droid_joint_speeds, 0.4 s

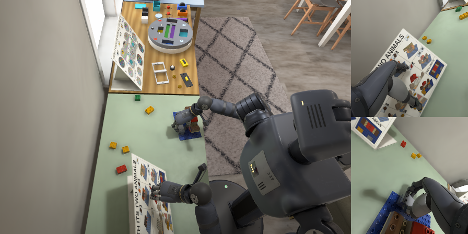R joints -42 12 43 128 49 -64 -24, 253 -429 47, 1 0 -100, 100 -3 1, 26, tips 15 25 124, 24 67 125, 6 67 125, -10 43 56, -22 42 51. L joints 42 10 -57 121 24 -99 37, 420 -60 202, 0 0 -100, -82 57 0, 96, tips 15 12 123, 21 -106 124, 4 -106 125, -13 -107 122, -28 -104 102. Torso joints 740. Base. Camera 533 179 1159, -20 -52 -83, -96 25 8

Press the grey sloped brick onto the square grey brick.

[0.01, 0.00, -0.01, -0.02, -0.01, 0.02, -0.01, 0.88, 0.000, 0.000, 0.000, 0.000, 0.000, 0.000, 0.000, 0.000, 0.000, 0.000, 0.000, 0.000, 0.000, 0.000, 0.000, 0.00, 0.00, 0.00, 0.00, 0.00, 0.00, 0.00, 0.00, 0.000, 0.000, 0.000, 0.000, 0.000, 0.000, 0.000, 0.000, 0.000, 0.000, 0.000, 0.000, 0.000, 0.000, 0.000, 0.000, 0.000, 0.000, 0.000]
